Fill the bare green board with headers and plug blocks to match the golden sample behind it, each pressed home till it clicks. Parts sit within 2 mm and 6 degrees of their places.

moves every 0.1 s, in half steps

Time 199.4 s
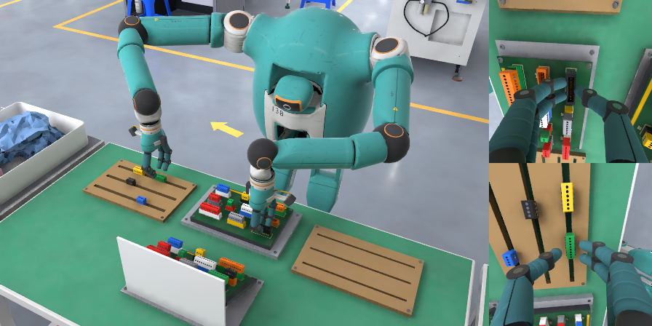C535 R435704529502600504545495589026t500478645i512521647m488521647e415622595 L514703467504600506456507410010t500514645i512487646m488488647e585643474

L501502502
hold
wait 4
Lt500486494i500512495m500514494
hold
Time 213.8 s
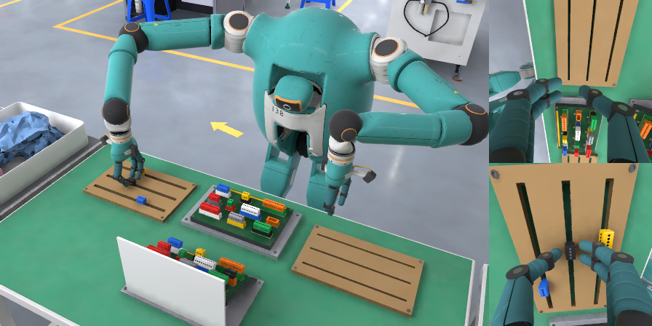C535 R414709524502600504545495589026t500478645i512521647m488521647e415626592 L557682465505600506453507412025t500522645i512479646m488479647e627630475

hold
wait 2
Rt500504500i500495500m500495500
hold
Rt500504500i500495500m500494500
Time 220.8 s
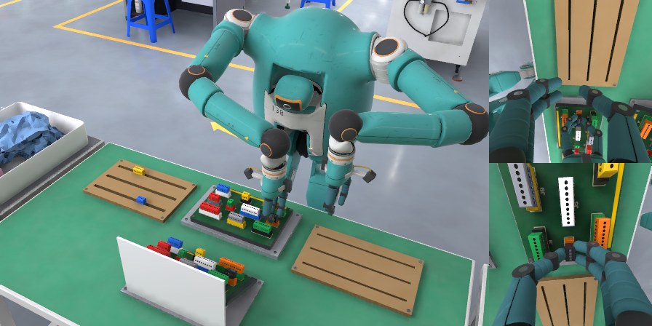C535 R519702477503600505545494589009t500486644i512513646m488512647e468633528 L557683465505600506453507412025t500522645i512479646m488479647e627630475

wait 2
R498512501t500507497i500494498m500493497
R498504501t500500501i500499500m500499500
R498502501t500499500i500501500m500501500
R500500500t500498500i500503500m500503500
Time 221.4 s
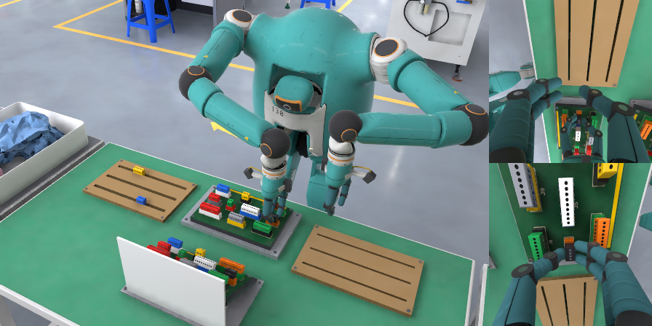C535 R519702477503600505545494589012t500485645i512514646m488513647e468633528 L557683465505600506453507412025t500522645i512479646m488479647e627630475

R500488500t500497499i500504500m500504500
R498472501t500494500i500506500m500508500
R491446504t500494500m500506500
R479432512t500497501
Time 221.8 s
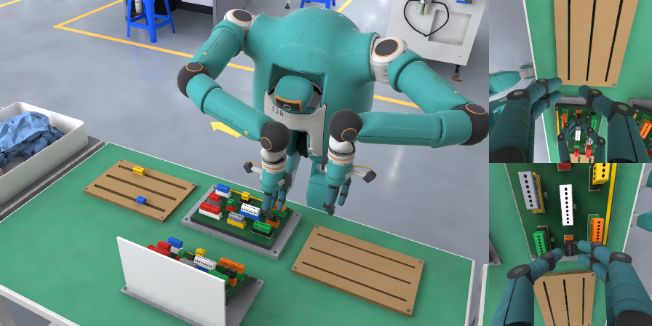C535 R518695477503600505545494589023t500479645i512519646m488520647e466629529 L557682465505600506453507412025t500522645i512479646m488479647e627630475

R452444529t500499501e445462523
R425466546e419472540
R409482554
R407492555
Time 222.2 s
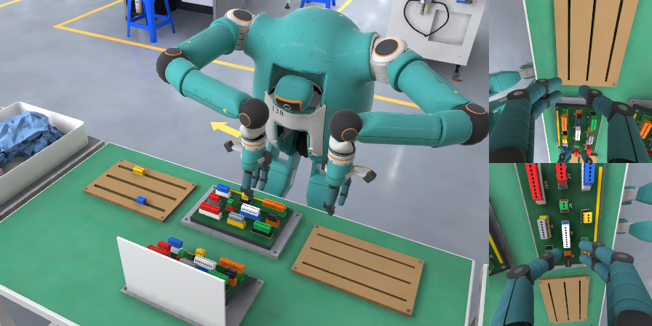C535 R504686486503600505545495589025t500478646i512520646m488521647e450623537 L557682465504600506453507412025t500522645i512479646m488479647e627630475

R409494554
R407494555
R409496554e433486571
R409496554
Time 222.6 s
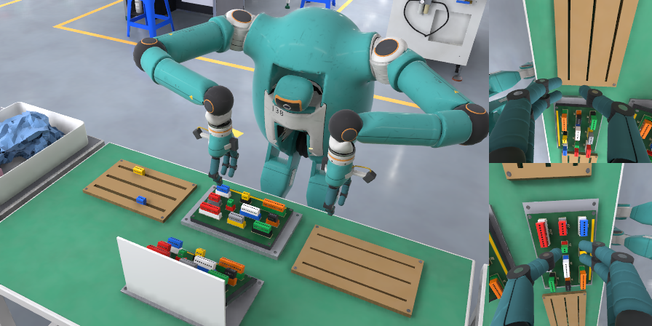C535 R483685498503600505545495589025t500478646i512520646m488521647e433622552 L557682465504600506453507412025t500522645i512479646m488479647e627630475

R410494556
R411494555
R412494553
R419494547
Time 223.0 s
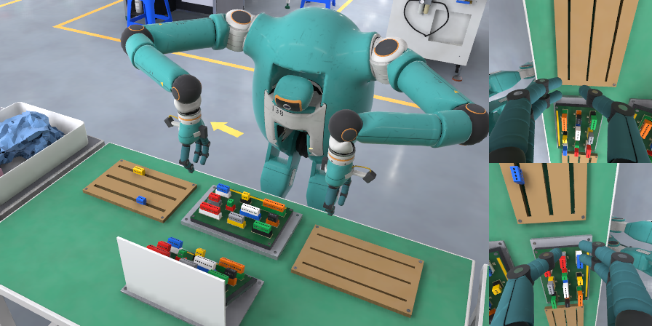C535 R463683511503600505545494589025t500478646i512520646m488521647e422619570 L557682465504600506453507412025t500522645i512479646m488479647e627630475

R433496540
R449498532e484486548
R463498521e491486531
R477498512
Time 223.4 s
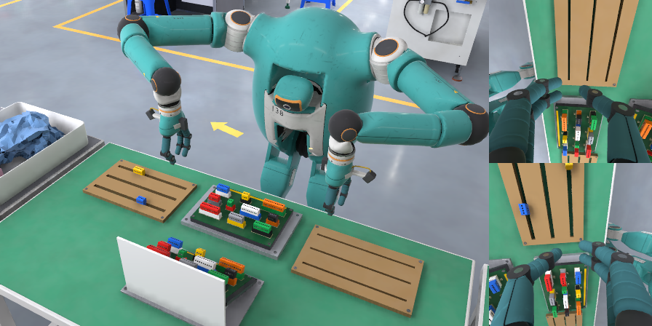C535 R451682518503600505545494589025t500478646i512520646m488521647e418617582 L557682465505600506453507412025t500522645i512479646m488479647e627630475

R489498505
R496500502
hold
hold
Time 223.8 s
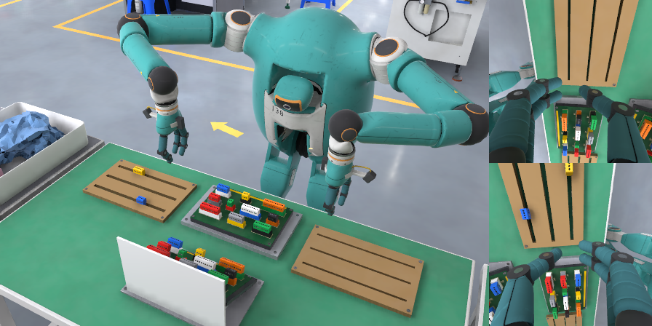C535 R450682519503600505545494589025t500478646i512520646m488521647e417616583 L557682465505600506453507412025t500522645i512479646m488479647e627630475

hold
hold
hold
hold
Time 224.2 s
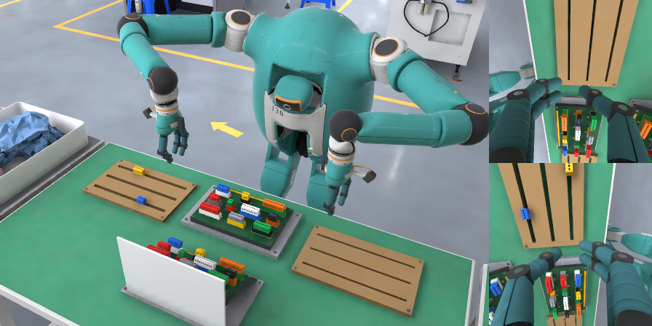C535 R450682519503600505545494589025t500478646i512520646m488521647e417616583 L557682465505600506453507412025t500522645i512479646m488479647e627630475

hold
hold
hold
hold
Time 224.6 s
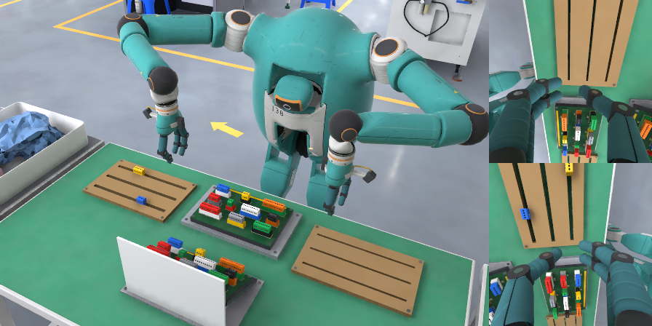C535 R450682519503600505545494589025t500478646i512520646m488521647e417616583 L557682465505600506453507412025t500522645i512479646m488479647e627630475

done
